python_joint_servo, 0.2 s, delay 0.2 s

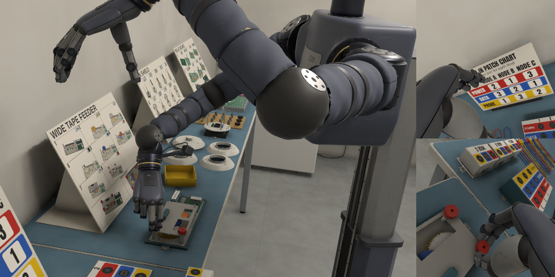R joints 45 30 -73 87 79 -54 -49, 453 -29 51, -1 0 -100, -4 100 0, 13, tips 15 33 124, 24 60 124, 6 61 125, -10 42 56, -22 42 51. L joints 92 51 -58 103 70 -98 44, 560 254 503, 0 0 -100, -100 0 0, 96, tips 15 12 123, 21 -106 124, 4 -106 125, -13 -107 122, -28 -104 102. Torso joints 861. Base. Camera 476 1068 699, -12 -93 -35, -99 10 7
right.servo_j([0.783, 0.515, -1.266, 1.519, 1.384, -0.941, -0.848])
right.gripper.move(0.013)
right.move_thumb(0.015, 0.033, 0.124)
right.move_index(0.024, 0.060, 0.124)
right.move_middle(0.006, 0.061, 0.125)
right.move_ring(-0.010, 0.042, 0.056)
right.move_little(-0.022, 0.042, 0.051)
left.servo_j([1.600, 0.889, -1.006, 1.796, 1.219, -1.709, 0.774])
left.gripper.move(0.096)
left.move_thumb(0.015, 0.012, 0.123)
left.move_index(0.021, -0.106, 0.124)
left.move_middle(0.004, -0.106, 0.125)
left.move_ring(-0.013, -0.107, 0.122)
left.move_little(-0.028, -0.104, 0.102)
torso.move(0.861)
base.move(0.000, 0.000, 0.000)

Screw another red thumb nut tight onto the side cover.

right.servo_j([0.571, 0.547, -1.151, 1.772, 0.627, -0.907, 0.178])
right.gripper.move(0.000)
right.move_thumb(0.017, 0.051, 0.117)
right.move_index(0.023, 0.052, 0.122)
right.move_middle(0.006, 0.051, 0.121)
right.move_ring(-0.011, 0.042, 0.056)
right.move_little(-0.021, 0.041, 0.051)
left.servo_j([1.601, 0.888, -1.006, 1.795, 1.218, -1.710, 0.774])
